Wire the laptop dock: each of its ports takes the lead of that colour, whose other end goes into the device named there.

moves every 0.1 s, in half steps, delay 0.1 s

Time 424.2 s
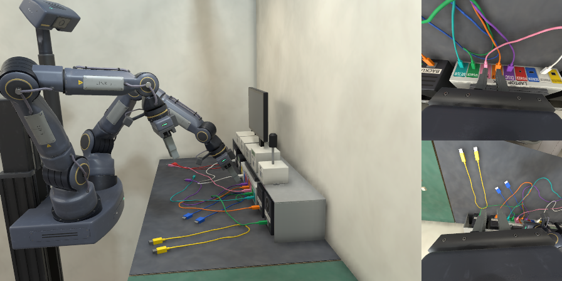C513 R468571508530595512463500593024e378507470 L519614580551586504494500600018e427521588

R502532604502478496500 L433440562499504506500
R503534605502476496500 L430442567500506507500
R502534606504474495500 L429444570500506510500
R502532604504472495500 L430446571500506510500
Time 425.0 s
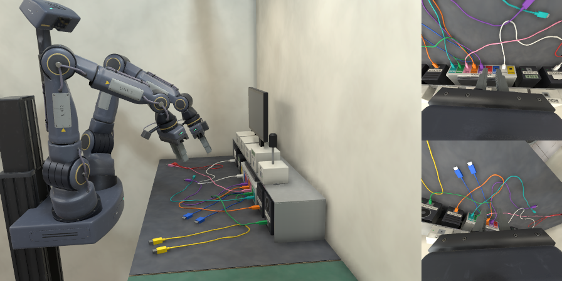C513 R470585551528593525432500574024e389497504 L491591607543590498503500600018e400501618

R502534604507470495500 L430452574501506509500
R501532602507470495500 L432454573501506509500
R501532602507470495500 L432452573501506509500
R501532602505470497500 L432452573501506509500
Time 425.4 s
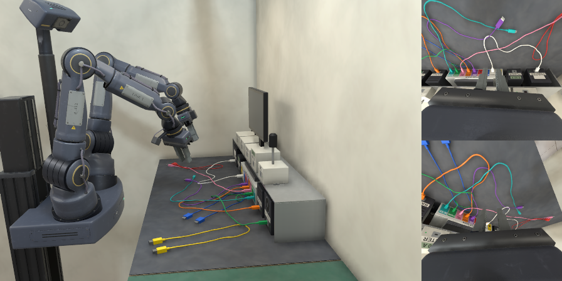C513 R471593572524591534418500557024e398498517 L477582623537593497508500600018e385499632

R503532601505470497500e550522557 L432452573501506509500
R503532601506472498500e550526557 L433454572502506506500
R501534602506472498500e551530555 L437456567501504504500
R501534602506472498500e553536554 L446460558501502504500
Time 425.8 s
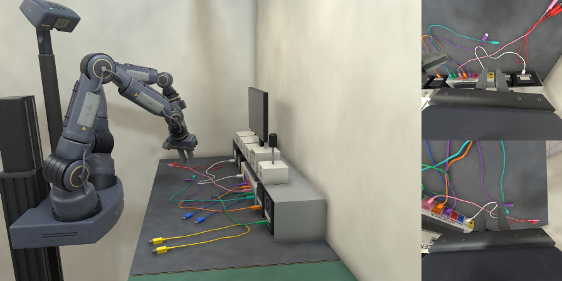C513 R472600594517590541408500540024e408502529 L463572638532594496512500599018e369501642

R502534599506474498500e550540553 L460470543
R503536601506476498500e548544557 L470476531
R502538596506478498500e543548558 L483486517
R500538598506480498500 L492492506
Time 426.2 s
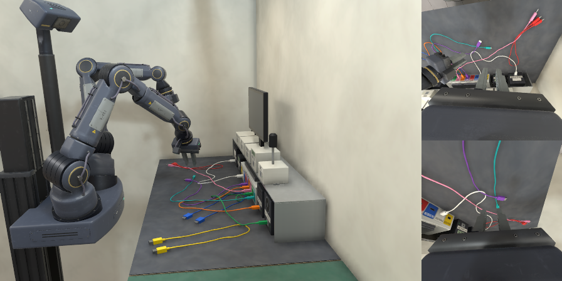C513 R472608615510588546402500522024e419511541 L455567647531595495513501599018e359505648

R502538589504484499500
R502538582504488499500
R501536563503492498500
R502530540
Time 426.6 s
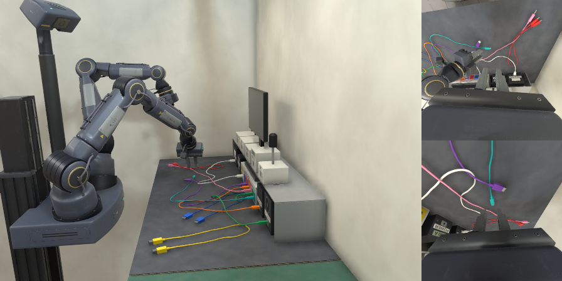C513 R472616632506587549401499512024e426522553 L455566647531595496513500599018e359505648

R499520523
R500510510
hold
hold
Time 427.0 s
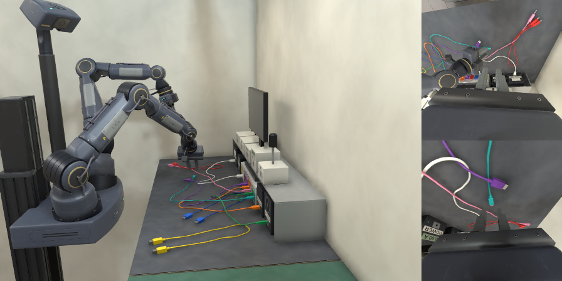C513 R473621638506587550401500511024e427527558 L455566647531595496513500599018e359505648

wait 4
R499496496 L497498495
L498498494
hold
hold
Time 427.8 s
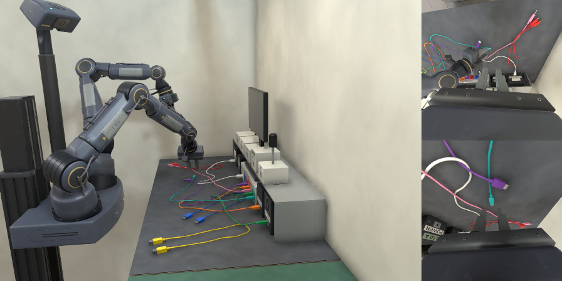C513 R473621637506587550401500511024e428527558 L455566647531595496513500599018e359505648

hold
R493500476500498500500
R489502454
R490500444500498500500
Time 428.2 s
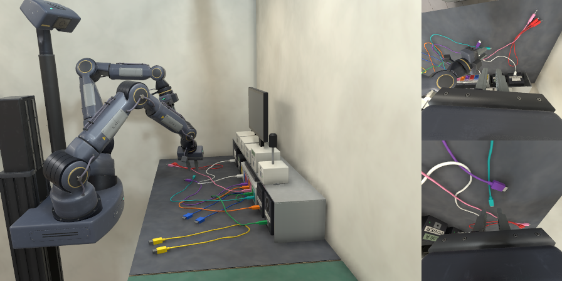C513 R472621635505587550400500510024e428526557 L455566647531595496513501599018e359505648

R492502454500498500500
R496510481
R500520510
R502524530
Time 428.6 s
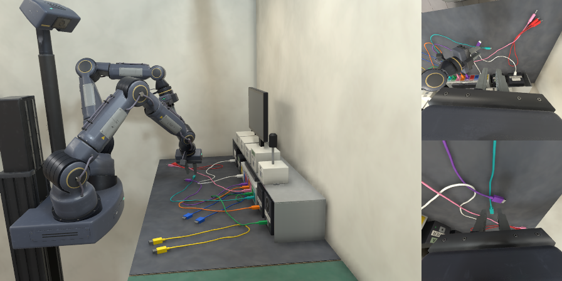C513 R471623628505587550400500509024e429523551 L455566646531595496513500599018e359505648

R503526535
R505524531
R505520524
R503514518
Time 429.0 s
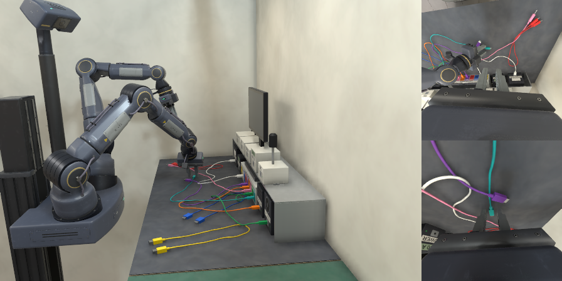C513 R472628635505587550400500509024e431529557 L455566647531595496513500599018e359505648

R501508512
R499502506
hold
R499498498
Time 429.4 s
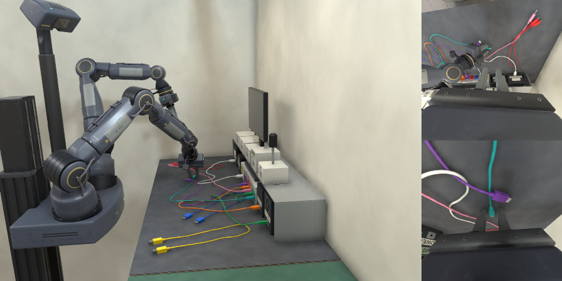C513 R473630637505587550400500509024e431532559 L455566647531595496513500599018e359505648

R499498498500500500476
hold
hold
hold
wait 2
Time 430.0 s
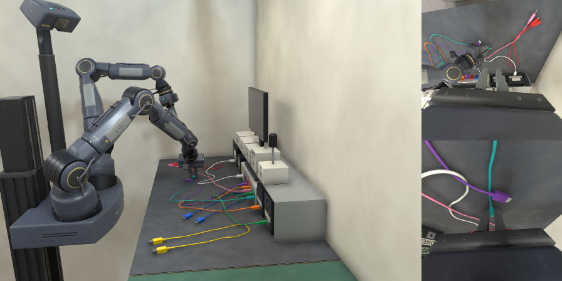C513 R473630638505587550400500509011e431532559 L455566647531595496513500599018e359505648

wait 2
R484486494
R466470490
R447454484e461450483
R437448473e454442476
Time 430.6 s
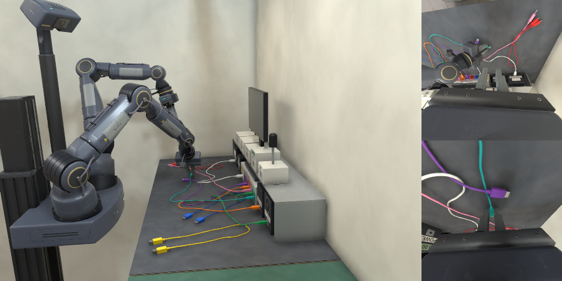C513 R468626636505587550400500509011e429529558 L455566647531595496513500599018e359505648

R436450462e454440466
R436452455e456442458
R440458449e459448453
R447462446e463454451
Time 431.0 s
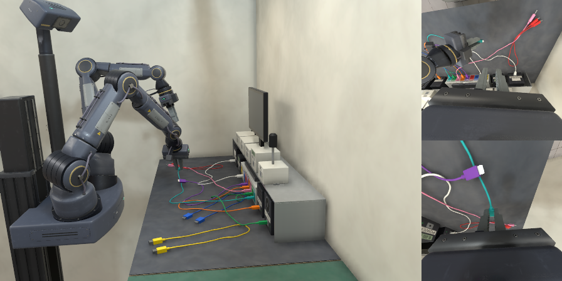C513 R457618630505587550400500509011e420516551 L455566647531595496513501599018e359505648

R472470446500502500500e473466455
R499476447500508500500
R527476437500518500500
R547474425500530500500
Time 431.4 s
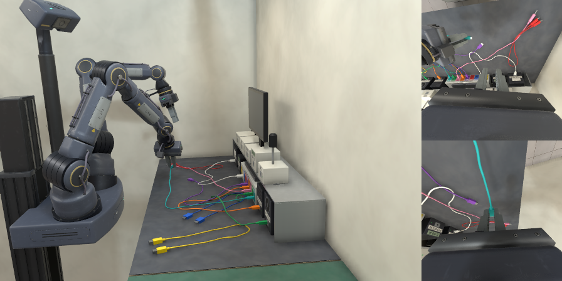C513 R452611618507587550401500513011e414508542 L455566647531595496513501599018e359505648

R558474422500538500500
R563476426500542500500
R564476428500544500500
R565478429500546500500
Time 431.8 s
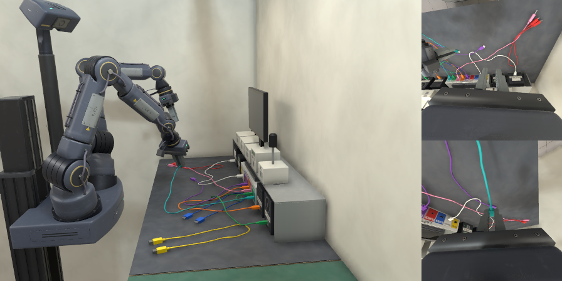C513 R464606602520586546408500540011e410504534 L455566647531595496513500599018e359505648

R564478431502546499500
R562478432500548497500
R564480431499548498500e474498526
R563482433500548500500
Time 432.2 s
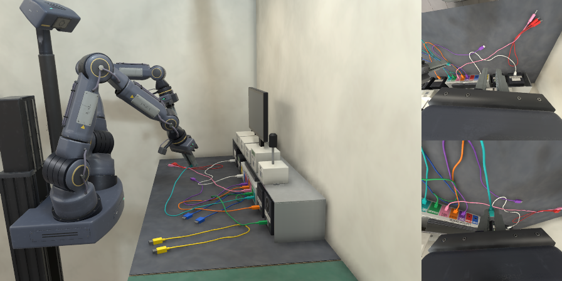C513 R476602590533586539424500565011e405502533 L455566647531595496513500599018e359505648

R566480434500548500500
R567480435499548498500
R570482436499546498500
R571482438500544497500
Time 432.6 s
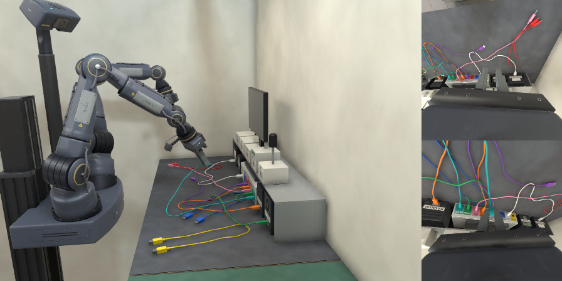C513 R490598576544586525450500587011e403504540 L455566647531595496513500599018e359505648

R576482441500542497500
R581484445500542500500
R579488456500536500500
R573490465499526498500e545540536
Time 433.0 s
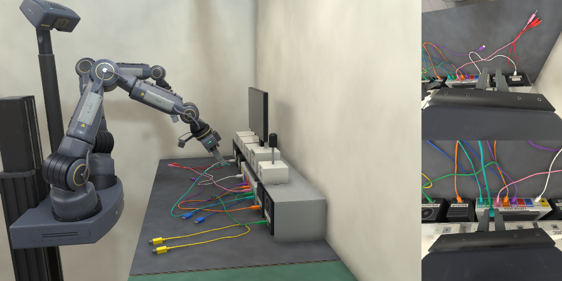C513 R508594563550586509483500599011e407509548 L455566647531595496513500599018e359505648

R563492478499516498500
R549494490
R532496497502500499500
R519498499
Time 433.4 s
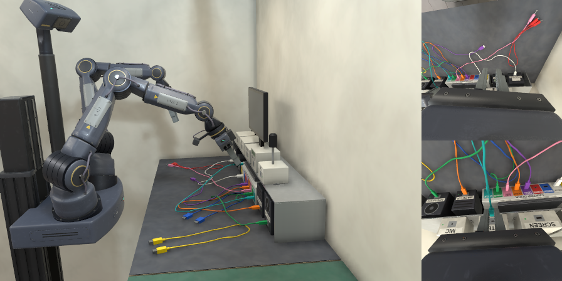C513 R521593559551586503493501600011e416516553 L455566647531595496513500599018e359505648

R512498499
R507498500
R504498499
R504498499
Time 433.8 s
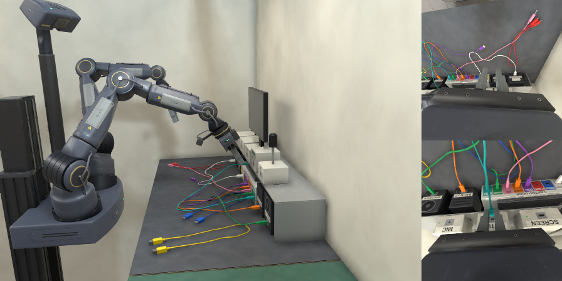C513 R523593560552586504492500600011e419517553 L455566647531595496513500599018e359505648

hold
hold
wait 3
R508500497
R516502498500500497500
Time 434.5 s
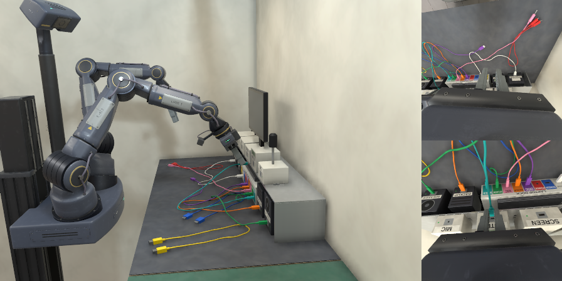C513 R524593560552586504492500600011e420517553 L455566647531595496513500599018e359505648

R519502499
R516500501
R516498498
R519500499
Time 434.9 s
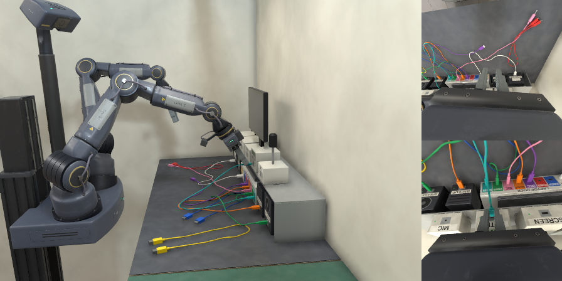C513 R528593560552585504492500600011e423519553 L455566647531595496513500599018e359505648

R526500499
R529500499
R529500499
hold
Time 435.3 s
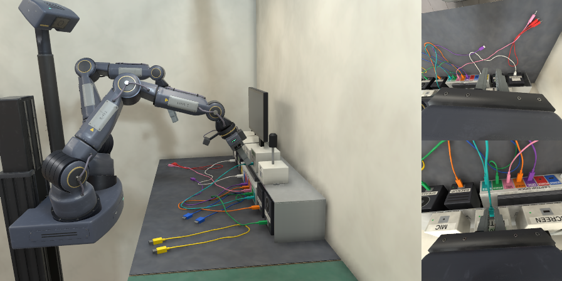C513 R529593560550586504492500600011e425521553 L454566646531595496513500599018e359505648

hold
hold
R509500499
R498500497
R495500496
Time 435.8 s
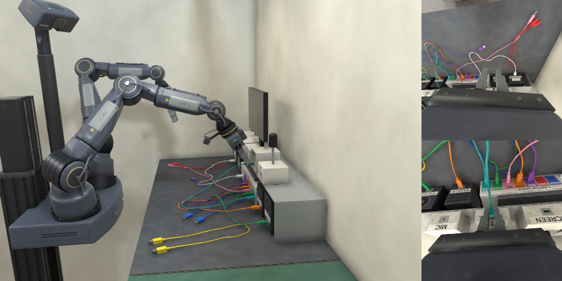C513 R529593560550586504492500600011e425521553 L455566647531595496513500599018e359505648

hold
L496498498
hold
R496498498500500500510
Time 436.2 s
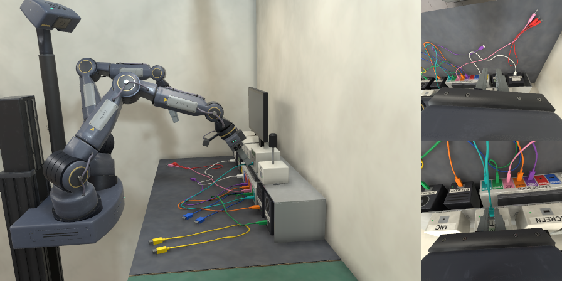C513 R529594560552585504492500600011e424520553 L455566647531595496513500599018e359505648

R496498498500500500509
hold
hold
hold
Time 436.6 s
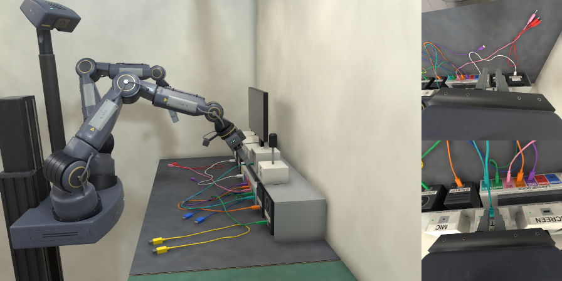C513 R529594560553585504492500600011e424520553 L455566647531595496513500599018e359505648

R499498498
R496498498 L499500498500498500500
R478490493 L504514502502488499500
R454478486 L510528507500474497500
R430466471500500503500e442456484 L515542514499458496500
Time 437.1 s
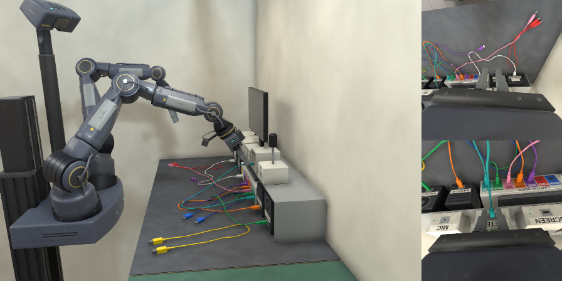C513 R529594560552585504492500600020e422519552 L455567647531595496511500599018e359505648

R417462456501498504500e432448470 L517548517501448494500
R415462442500494507500 L517548517502444496500
R418464433499492508500 L516546516504442495496
R422466425497492510500 L514544517503440493500
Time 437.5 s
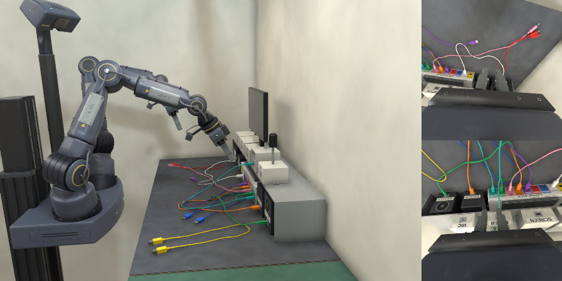C513 R512586552550586505490500600020e409508546 L459577651533594508476500597018e364503645

R425468421498492511500 L512542516503438493500
R430470418498492511500 L510538515504440495500
R434472414498490511500 L512538514504440495500
R434472410498490511500e454480425 L510538515504440495500
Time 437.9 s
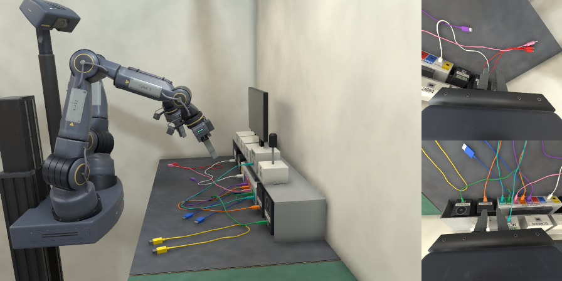C513 R497579537544589507484500599020e398500531 L462586654529593524437500578014e373501640

R438472412498490511500 L509536516505442497500e568494457
R438470412496490512500 L509536516505440497500
R438470409495492511500 L508538514507440495500
R437470407497492510500e450500423 L505540514506440498500
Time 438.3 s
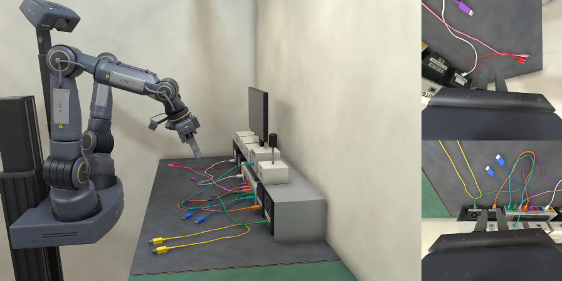C513 R484574519537593509477500597020e388496514 L465595658518591537411500545014e388500632

R438472412497494510500e453502447 L506540513506440498500
R446476420497494507500e462502485 L508542514506440498500
R457480435498496504500e474500511 L508544514506442498500
R467482453e483500517 L508546514504442499500
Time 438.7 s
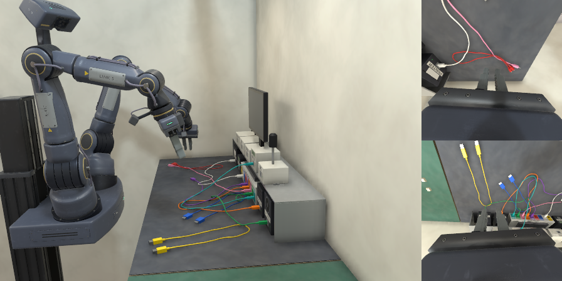C513 R473569501531595510472500596020e378496503 L466604660501589546400500502014e405503622

R477486467 L506548513506442501500
R486492483 L508548511504448502500
L507546510503458500500
L506542508503474500500
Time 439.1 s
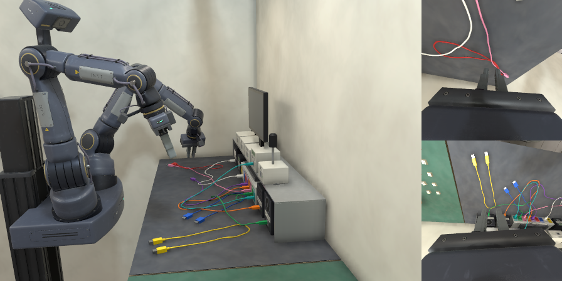C513 R468566493530595509471500596020e375496506 L468614663481587545408500462014e423513616

L503536505502486499500
L501520502
hold
L498498501500500500500
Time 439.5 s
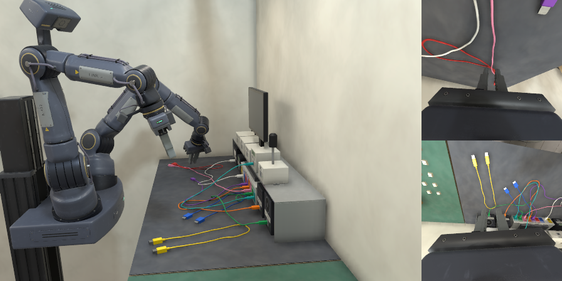C513 R468566493530595509471500596020e375496507 L470621664475587543413500450014e430519615

hold
hold
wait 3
R497500502 L498500501
hold
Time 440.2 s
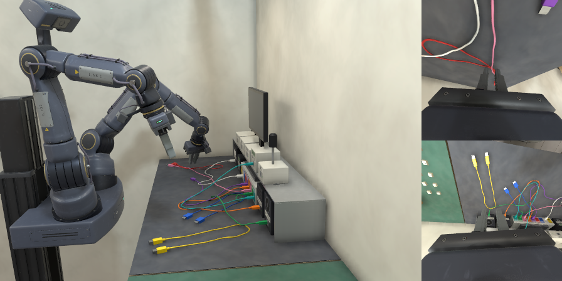C513 R468566493530595509471500596020e375496507 L470621665475587543413500450014e430519615

hold
L500498500
hold
L498500501
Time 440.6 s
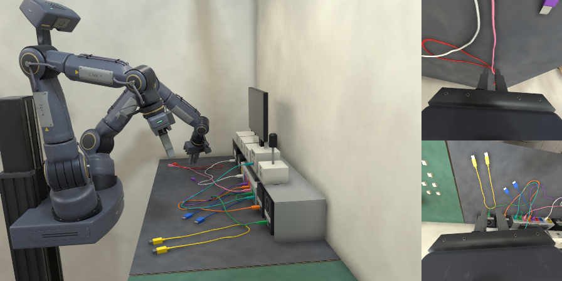C513 R467566494530595509471500596020e375496507 L470621665475587543413500450014e430519616

L498510501
L498520501
L500528500
L500530500
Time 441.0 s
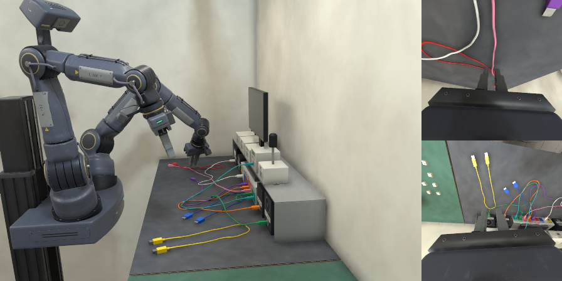C513 R468566494530595509471500596020e375496507 L470624665475587543413500450014e431520616

L500528500
L497522500
L497516500
L498510501
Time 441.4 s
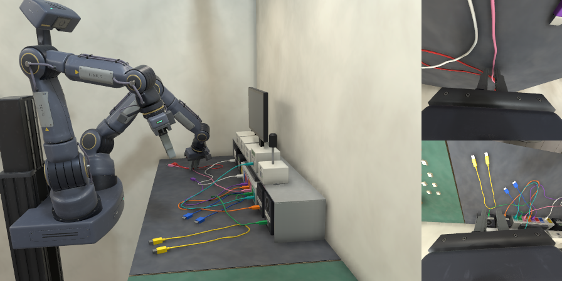C513 R468566494530595509471500596020e375496507 L470630665475587543414500450014e434523615

L498504501
hold
L500500500500500500486
hold
hold
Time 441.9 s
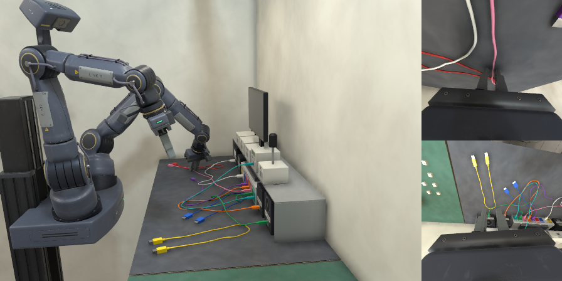C513 R467566494530595509471500596020e375496507 L470631665475586543414500450014e435524615

hold
L497500500
hold
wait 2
L504488488
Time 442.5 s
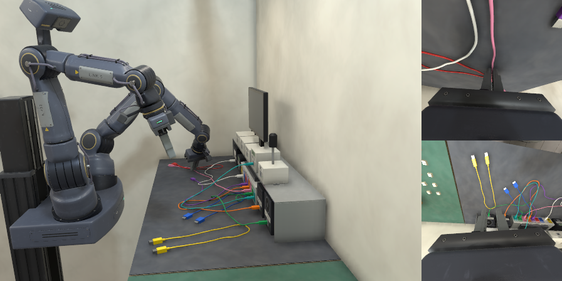C513 R468566494530595509471500596020e375496507 L470631665475586543414500450002e435524615

L512474475
L519454465
L519438465
L514432471500494500500
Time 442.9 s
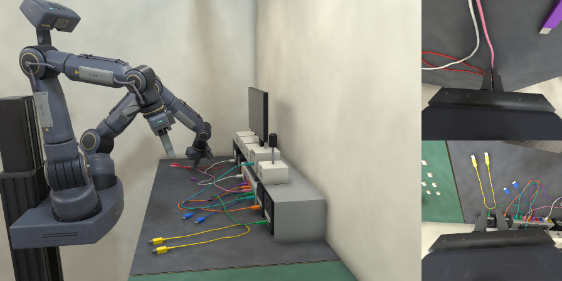C513 R468566494530595509471500596020e375496507 L473626660475587543413500450002e433522613

L511432478500488500500
L504442485500478500500
L500452490500468500500
L495462493500462500500
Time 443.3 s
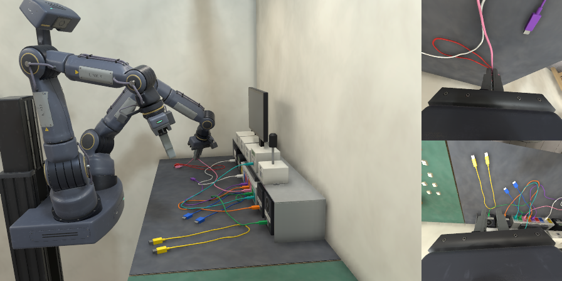C513 R467566494530595509471500596020e375496507 L475612655472587541418500443002e429518611

L494466495500462500500
L494466495500462500500
L493468493500462500500
L489470491500462500500
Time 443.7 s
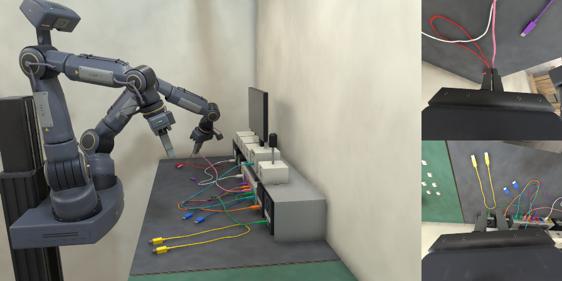C513 R468566494530595509471500596020e375496507 L475605654462587532436500423002e430519612

L487472489500462500500
L485474489498462501500
L484476487498462501500
L482478485500464500500
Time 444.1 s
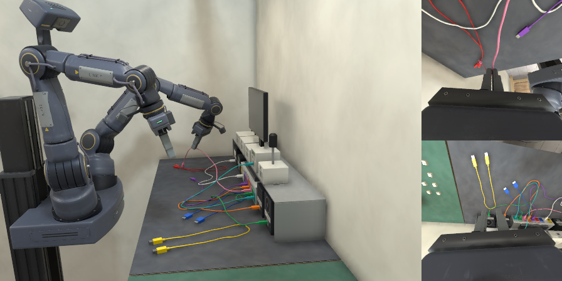C513 R467566494530595509471500596020e375496507 L472599652454587520460500408002e431520614

L480480485500464500500
L480482485500462500500
L477484485500462500500
L477486485500462500500
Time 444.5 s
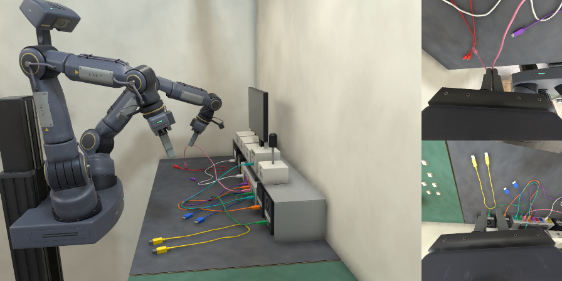C513 R467566494530595509471500596020e375496507 L469596649451587509482500402002e430519615

L476488483500462500500
L477488482500462500500
L475490481498464501500
L475492481498462501500
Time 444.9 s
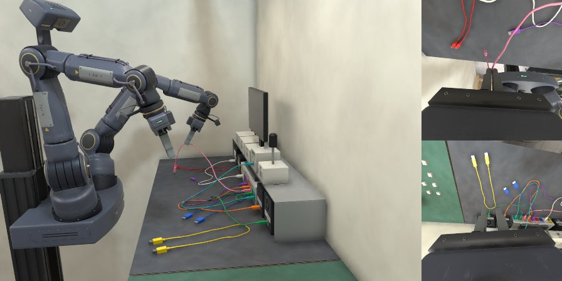C513 R467566494530595509471500596020e375496507 L464593645451587493514500401002e427516616

L473492482500462500500
L473494482500464500500e489490478
L472494481500462500500e500500451
L471496479501462502500e508508435
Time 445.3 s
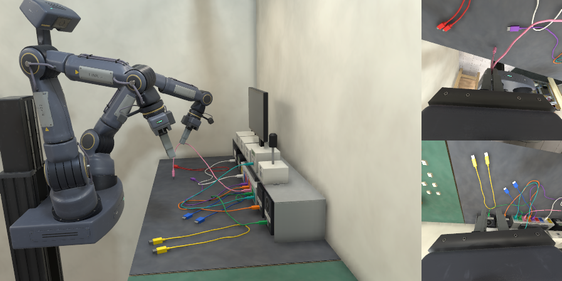C513 R467566494530595509471500596020e375496507 L459591641454587480540500408002e423513615

L471494479500464500500e508512435
L471496479500468500500e507512444
L474498484500474500500e508516453
L493508500500486500500e523526474
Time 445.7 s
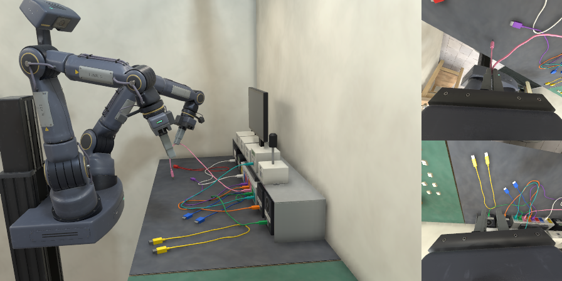C513 R468566494530595509471500596020e375496507 L453591637461587469562500422002e424515602

L515518518500494500500e534532500
L529526531
L534532535
L534536535
